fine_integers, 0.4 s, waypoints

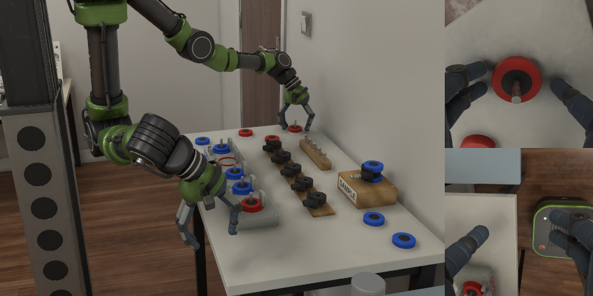R 246 -450 971, 13 1 -99, -99 -8 -13, 62, tips 0 -40 146, 12 39 147, -12 39 147. L 706 371 858, 0 0 -100, 82 -57 0, 65, tips 0 42 146, 12 -40 147, -12 -40 146. Base. Camera 107 -1292 1510, 18 91 -39, 98 -20 -3
24565,-44959,97130,-22355,20557,-1350,6214,0,-4046,14600,1152,3866,14681,-1151,3889,14679,70612,37065,85820,27793,14553,0,6482,0,4157,14577,1151,-4029,14669,-1152,-4040,14640,0,0,0

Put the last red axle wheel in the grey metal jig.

24559,-44966,97132,-22353,20556,-1349,6285,0,-4089,14600,1152,3855,14684,-1151,3863,14683,70597,37138,85814,27792,14558,4,5996,0,3757,14577,1152,-3629,14669,-1151,-3640,14640,10,6,1
